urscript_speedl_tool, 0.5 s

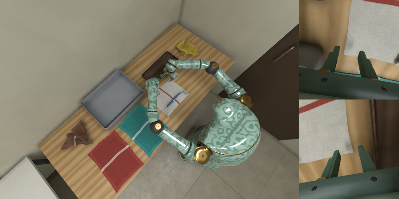R 139 1129 586, 0 100 0, -73 0 68, 39. L -5 1126 431, -1 100 -2, 72 0 -69, 41. Base. Camera 1180, -2 94 33, 100 2 0

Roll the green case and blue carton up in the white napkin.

speedl(in_tool([0.002, -0.004, 0.069, 0.00, 0.00, 0.00]), a=5) # right
rq_move(169) # right
speedl(in_tool([0.000, -0.005, 0.068, 0.00, 0.00, 0.00]), a=5) # left
rq_move(170) # left
set_base([0.000, 0.000, 0.000])
